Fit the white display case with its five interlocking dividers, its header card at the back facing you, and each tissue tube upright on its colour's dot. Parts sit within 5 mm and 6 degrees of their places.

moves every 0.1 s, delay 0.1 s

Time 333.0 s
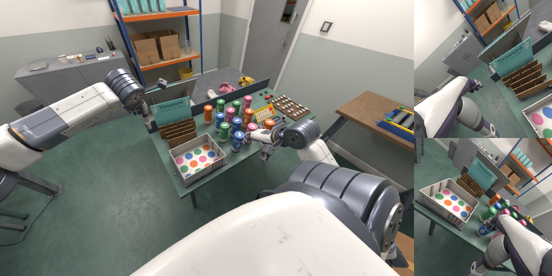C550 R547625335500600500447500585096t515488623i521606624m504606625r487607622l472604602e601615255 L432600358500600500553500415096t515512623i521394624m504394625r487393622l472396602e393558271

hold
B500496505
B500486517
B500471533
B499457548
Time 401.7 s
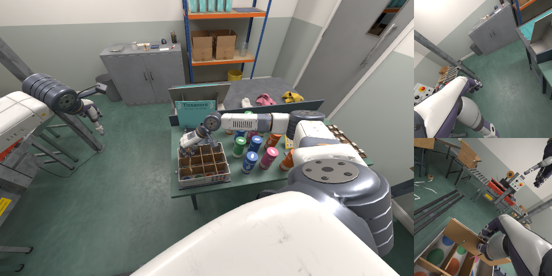C550 R474647345490599497402490481000t515538624i523552625m506552625r490543556l478542551e579587332 L388600351500600500553500415096t515512623i521394624m504394625r487393622l472396602e375558251

R500508500
hold
R501503500500500499500
hold
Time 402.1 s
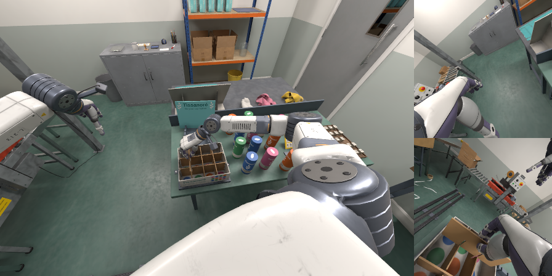C550 R474649345490599497402490481000t515538624i523552625m506552625r490543556l478542551e579588333 L388599351500600500553500415096t515512623i521394624m504394625r487393622l472396602e375558251

hold
R501511499t500510496i499495498m500495498
R501520499t501517493i498492496m500492496r500500501
R502527499t501518493
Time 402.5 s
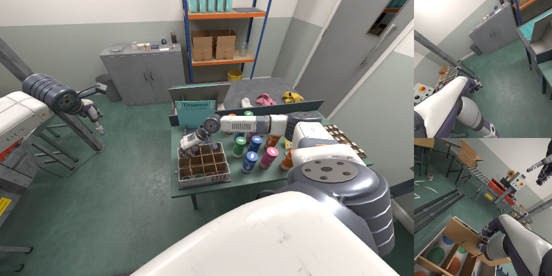C550 R474651345490599497402490481000t515539624i523552625m506552625r490543556l478542551e578589332 L388600351500600500553500415096t515512623i521394624m504394625r487393622l472396602e375558251

R501528500i498492497m499491496
R501529499r500501499
R501530499
R501531498
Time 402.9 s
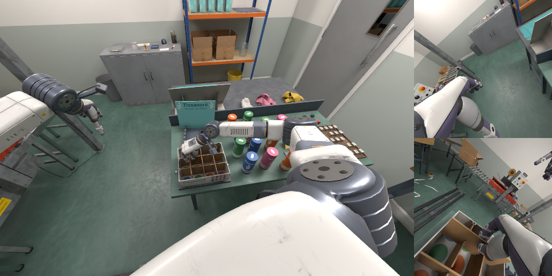C550 R474660345490599498402490481000t514539624i523552625m507551625r490543556l478542551e576593331 L388600351500600500553500415096t515512623i521394624m504394625r487393622l472396602e375558251

R501529497e494509498
R501521497
R501514498
hold
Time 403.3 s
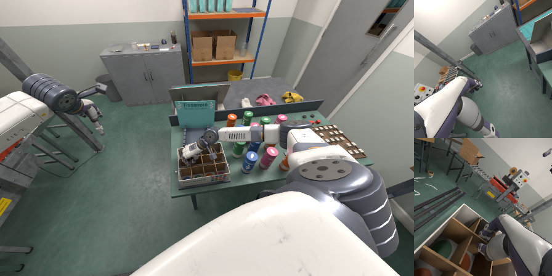C550 R474668345490599497402490481000t514539624i523552625m507551625r490543556l478542551e574595331 L388599351500600500553500415096t515512623i521394624m504394625r487393622l472396602e374558252

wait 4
R501505500t501509497i500496498m499496498
R501502500t501500500i500499500m500499500
R500497500t500498500i500502500m500502500
R500490501t500496500i499504500m500504500
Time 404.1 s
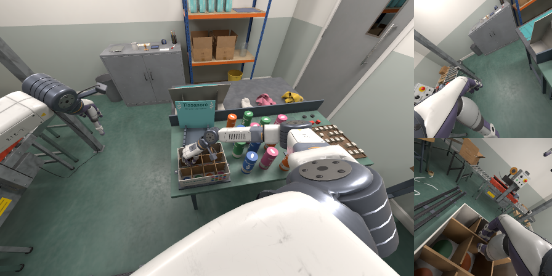C550 R474667344491600497402490481000t515538624i523553625m507552626r490543556l478542551e575595331 L388599351500600500553500415096t515512623i521394624m504394625r487393622l472396602e375558251

R501477508t500493500i500510500m500511499r500499502l500499501
R501467515500502500500t500493500i500508500m500510500r500496504l501498505
R501471518500509500500t500497500i501505500m499506500r500499504l500499503
R501482519500516500500r500498504l501499505
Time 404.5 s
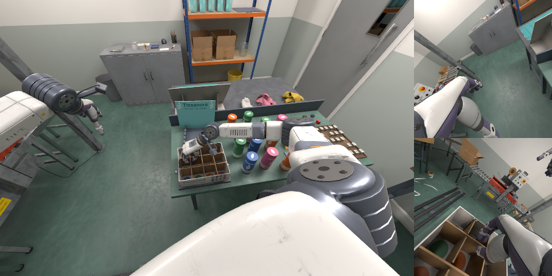C550 R474658348491600497402490483016t515530624i523561625m507562625r490541559l478540554e577590332 L388599351500600500553500415096t515512623i521394624m504394625r487393622l472396602e375558251

R501487524501520500500r500500506l501499504
R502486530501520501500
R501484533500520501500l500500502
R502484534500520500500r500500502
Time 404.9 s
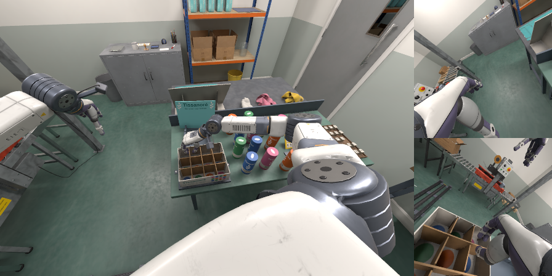C550 R475652358490599501401490509016t515531624i524562625m506563625r490540565l479539558e579587332 L388599351500600500553500415096t515512623i521394624m504394625r487393622l472396602e375558251

R501484534501521500500l500500501
R502485534501521500500
R502485534500520500500
R502484534500520500500
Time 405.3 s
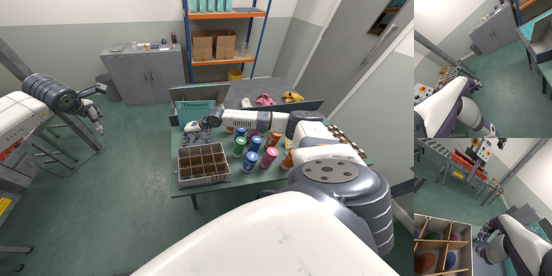C550 R476646372490599504408490537016t515531624i524562625m506563625r490540566l479539559e578586333 L388599351500600500553500415096t515512623i521394624m504394625r487393622l472396602e375558251

R501484534501520500500
R501483534501521500500
R501484534501520500500e489498506
R501484534500520500500e487497507
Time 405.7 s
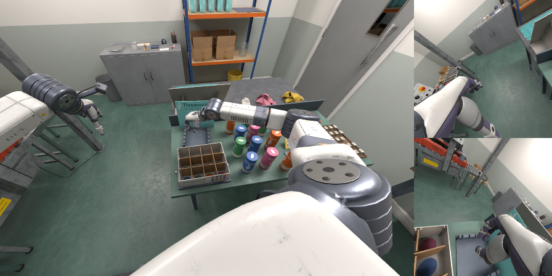C550 R476639386492599506421489561016t515531624i524562625m506563625r490540566l479539559e574586335 L388599351500600500553500415096t515512623i521394624m504394625r487393622l472396602e375558251

R501484534501520500500
R501484534501521500500
R501484534501520500500
R501484534501520500500
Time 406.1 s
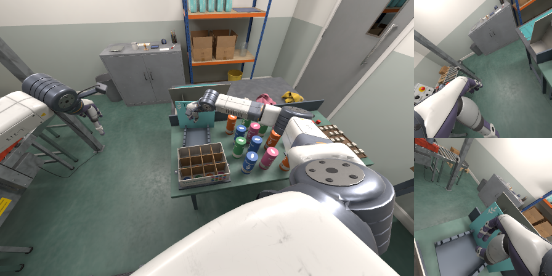C550 R477633400494599509442489580016t515531624i524562625m506563625r490540566l479539559e568586338 L388599351500600500553500415096t515512623i521394624m504394625r487393622l472396602e375558251

R501484534501520500500
R502484534501520500500
R501484534500520500500
R501484534500520500500
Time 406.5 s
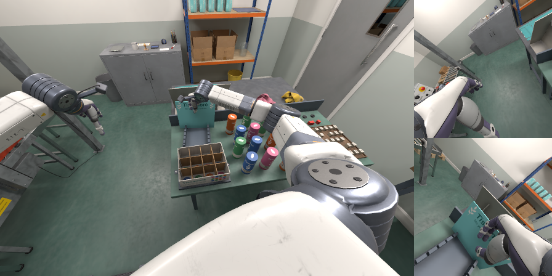C550 R478627413496599511466488593016t515531624i524562625m506563625r490540566l479539559e558585341 L388599351500600500553500415096t515512623i521394624m504394625r487393622l472396602e375558251

R501484534501520500500
R501486532501519500500
R501492526501515500500
R500499517501510500500
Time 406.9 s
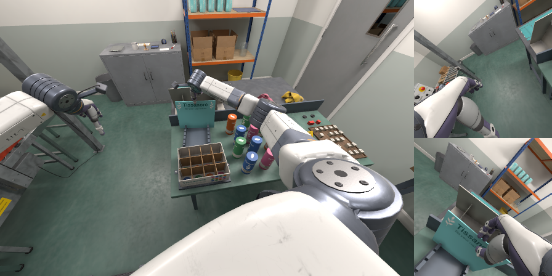C550 R479621427499599512492488599016t515531624i524562625m506563625r490540566l479539559e545582344 L388600351500600500553500415096t515512623i521394624m504394625r487393622l472396602e375558251

R501502509
hold
R500501500
hold
